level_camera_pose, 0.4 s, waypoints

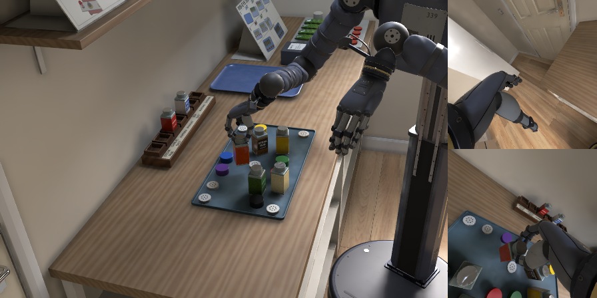R -3 868 1403, 0 100 0, -89 0 46, 28, tips 15 26 124, 23 69 125, 6 69 125, -10 42 57, -22 42 51. L 241 617 980, 0 100 0, 72 0 70, 96, tips 15 12 123, 21 -106 124, 4 -106 125, -13 -107 122, -28 -104 102. Base. Camera 1882, -4 54 84, 100 7 0
R499717601500600500411500546028t500500500i500500500m500500500r500500500l500500500 L560654495500600500572500570096t500500500i500500500m500500500r500500500l500500500 B500500500

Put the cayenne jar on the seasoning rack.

R492712620500600500415500553013t501515496i499492498m501492497l500500499
